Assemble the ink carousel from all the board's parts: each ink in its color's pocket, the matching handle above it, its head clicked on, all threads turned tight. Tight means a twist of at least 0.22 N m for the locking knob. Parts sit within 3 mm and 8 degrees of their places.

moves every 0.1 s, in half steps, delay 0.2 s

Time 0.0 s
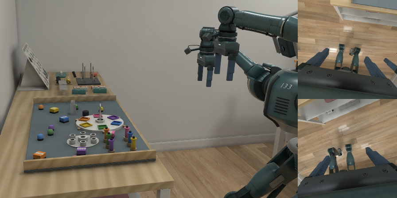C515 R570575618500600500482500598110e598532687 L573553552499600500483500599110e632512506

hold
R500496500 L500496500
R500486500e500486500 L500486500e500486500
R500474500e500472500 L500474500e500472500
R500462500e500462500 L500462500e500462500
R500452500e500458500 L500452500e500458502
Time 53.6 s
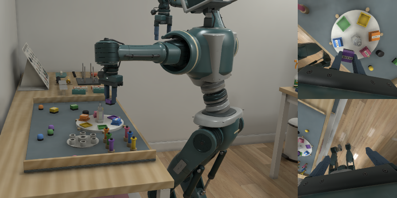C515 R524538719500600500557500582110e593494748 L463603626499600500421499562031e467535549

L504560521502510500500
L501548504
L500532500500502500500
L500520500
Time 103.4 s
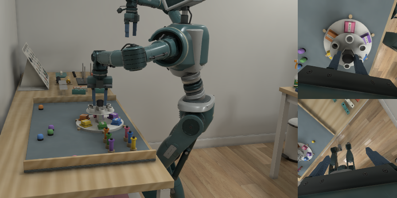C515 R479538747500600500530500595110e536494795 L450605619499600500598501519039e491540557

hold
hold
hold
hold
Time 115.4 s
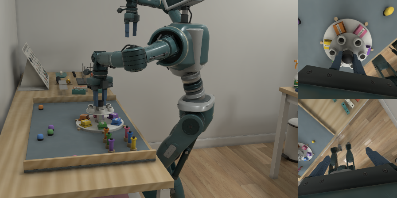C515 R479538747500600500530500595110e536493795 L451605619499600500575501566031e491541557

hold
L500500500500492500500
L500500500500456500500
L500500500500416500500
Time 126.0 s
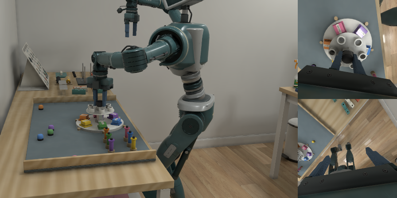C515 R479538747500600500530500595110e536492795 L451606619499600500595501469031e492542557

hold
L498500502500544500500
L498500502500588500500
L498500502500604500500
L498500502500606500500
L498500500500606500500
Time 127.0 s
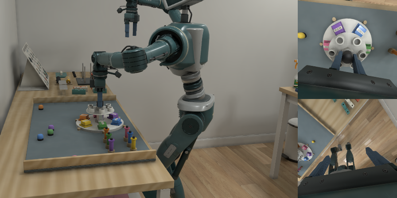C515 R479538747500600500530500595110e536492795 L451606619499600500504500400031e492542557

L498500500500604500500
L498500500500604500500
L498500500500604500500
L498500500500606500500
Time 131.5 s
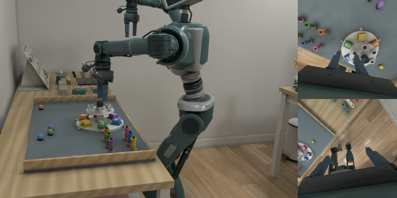C515 R479538747500600500530500595110e536492795 L457593596499600500442499582041e518525550

L514516444500464500500
L514516442500464500500
L515520438500462500500
L516526434500464500500
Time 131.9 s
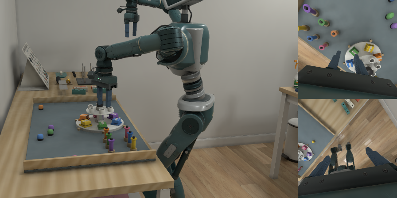C515 R479538747500600500530500595110e536492795 L460596583498600500421499562041e526520551

L514532442500470500500
L512536453498476500500
L507534473498486500500
L504530490500494500500
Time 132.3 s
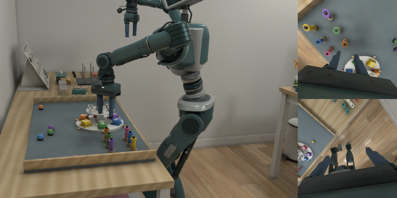C515 R479538747500600500530500595110e536492795 L464603570499600500408499540041e530517552

L500520498
L500512500
hold
hold
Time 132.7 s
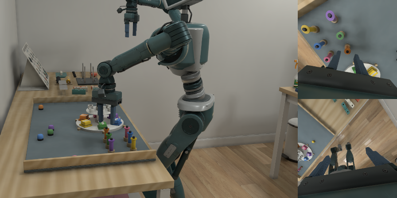C515 R479538747500600500530500595110e536492795 L464608568499600500407499536041e529517551

hold
Re501510496 L500508500e504514501
L500518500
L500526500
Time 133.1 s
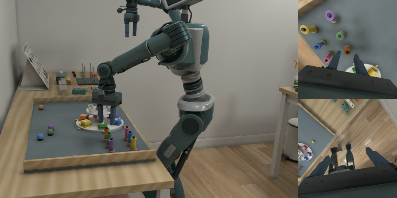C515 R479538747500600500530500595110e536493794 L464610568499600500407499536041e529518551

L498530500
L500530500
L500522500
L500514498
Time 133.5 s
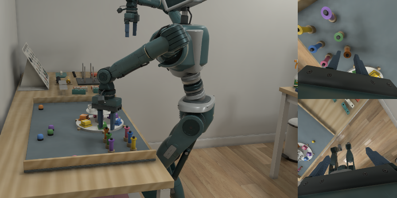C515 R479538747500600500530500595110e537494794 L464615568499600500407499536041e527520551

L500508500
hold
hold
L500500500500498500473
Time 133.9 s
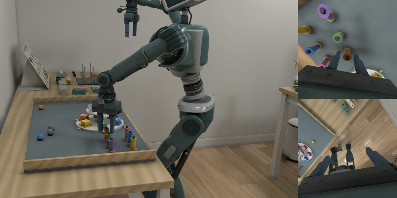C515 R479538747500600500530500595110e537494794 L464618568499600500407499536041e525521551

hold
hold
hold
hold
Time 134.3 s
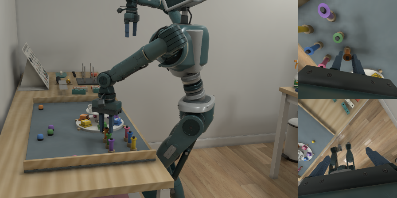C515 R479538747500600500530500595110e537494794 L464618568499600500406499535023e525521551

hold
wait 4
L500486500
L500472502
L494460511
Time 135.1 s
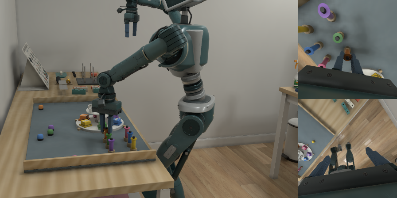C515 R479538747500600500530500595110e537494794 L464617568499600500406499535022e526521551

L490452525
L480448547
L470446566
L464448579e460530495
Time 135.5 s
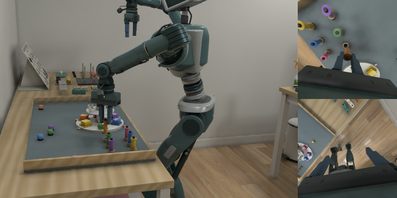C515 R479538747500600500530500595110e536494794 L462606574498600500406499535022e527520551

L463450583
L463450587500502500500
L463454587
L460456589
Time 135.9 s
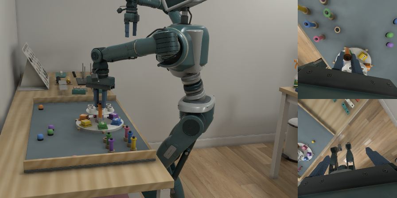C515 R479538747500600500530500595110e537494794 L454595591499600500406499535022e516527550

L460462589
L458470592
L458484590
L469510572
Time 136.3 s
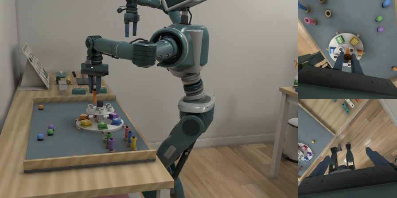C515 R479538747500600500530500595110e537494794 L444586611499600500407499535022e495539555

L480530547
L490536523
L497532508
L500522500
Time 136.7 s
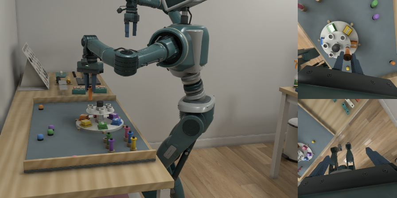C515 R479538747500600500530500595110e537494794 L439590622499600500406499535022e484546562

L502512500
hold
L500502500
hold
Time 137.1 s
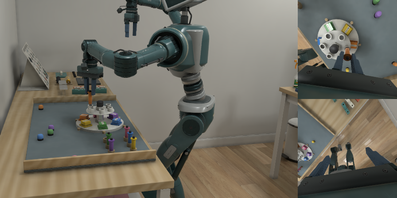C515 R479538747500600500530500595110e537494794 L439594623499600500407499535022e483547562

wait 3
L500504500
L500508498
L500510498
L500510500
L500510500
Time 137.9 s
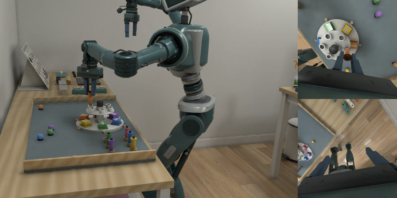C515 R479538747500600500530500595110e537494794 L439595623499600500407499535022e483547562

L500510500
L500508500
L500508500
L500510500
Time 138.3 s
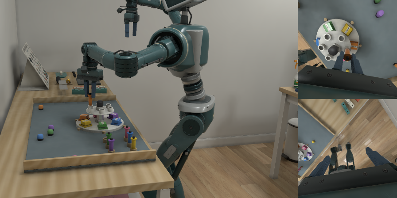C515 R479538747500600500530500595110e537494794 L439597622499600500407499535022e484548562

L500510500
L500510500
hold
L500502500
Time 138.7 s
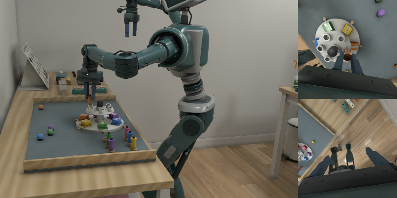C515 R479538747500600500530500595110e537494794 L439599622499600500407499535022e484548562

hold
hold
L500502500500500498511
hold
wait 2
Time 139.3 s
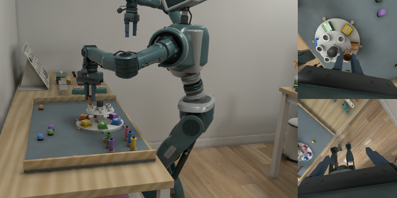C515 R479538747500600500530500595110e537494794 L439600622499600500407499535029e484548562

L500492500
L500478500500498500500
L503458496500496502500
L505440493500494502500
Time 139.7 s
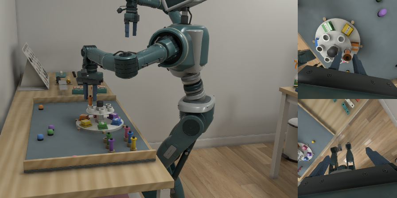C515 R479538747500600500530500595110e537494794 L439599623500600500406500535033e484548562

L523450475500492500503
L548484447500488498500
L565510428500486498504
L570522423500486500500
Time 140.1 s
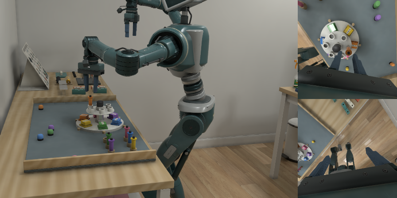C515 R479538747500600500530500595110e537494794 L441589620499600500405499531033e486545560

L570526423500484500506e615430469
L570526423500482500500e615434483
L571526421500482500500
L571526421500484498500
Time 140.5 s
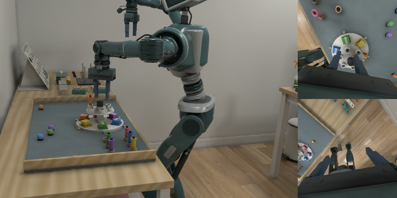C515 R479538747500600500530500595110e537493794 L459594602499600500402499519039e516526550

L570526423500486500500
L570526423498486500500
L563526428498488500500e577470524
L551524442500492500500
